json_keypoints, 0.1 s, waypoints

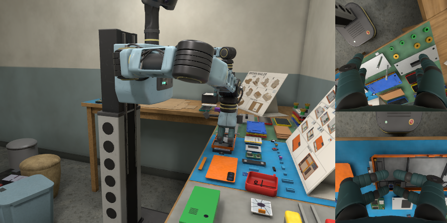R 388 -73 16, 0 0 -100, -1 100 0, 7, tips 19 -11 109, 19 11 109, -19 11 109, -19 -11 109. L 331 370 154, 0 0 -100, 50 87 0, 112, tips 19 66 131, 19 -66 131, -19 -66 131, -19 66 131. Base. Camera 454 -912 321, -33 92 -21, 94 34 1
{"right": {"points": [388.3, -72.5, 136.3, 388.1, -86.0, 16.3, 387.9, -59.4, 16.3], "thumb": [18.6, -11.5, 108.8], "index": [18.6, 11.4, 109.3], "middle": [-18.6, 11.1, 108.9], "ring": [-18.6, -11.4, 109.2]}, "left": {"points": [331.4, 370.2, 273.8, 364.1, 426.8, 153.6, 298.4, 312.7, 154.1], "thumb": [18.6, 66.1, 131.1], "index": [18.6, -66.0, 131.1], "middle": [-18.6, -66.0, 131.1], "ring": [-18.6, 66.1, 131.1]}, "base": [0.0, 0.0, 0.000]}

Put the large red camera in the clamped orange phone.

{"right": {"points": [387.6, -72.8, 145.5, 387.3, -86.2, 25.5, 387.2, -59.8, 25.5], "index": [18.6, 11.2, 109.5], "middle": [-18.6, 11.0, 109.1], "ring": [-18.6, -11.1, 109.2]}, "left": {"points": [329.8, 369.9, 274.2, 363.8, 426.5, 154.3, 297.6, 312.6, 154.1], "index": [18.6, -66.1, 131.1], "middle": [-18.6, -66.1, 131.0], "ring": [-18.6, 66.1, 131.0]}, "base": [0.7, -0.1, 0.000]}
